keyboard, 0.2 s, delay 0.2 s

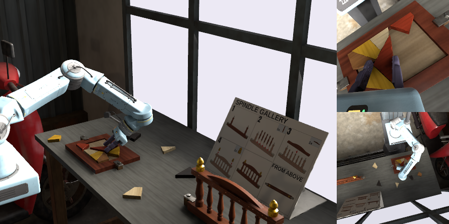R -259 801 1692, -77 62 -17, -21 0 98, 45. Base. Camera 842, 0 36 93, 100 1 0

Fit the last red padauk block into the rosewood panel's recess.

> x6
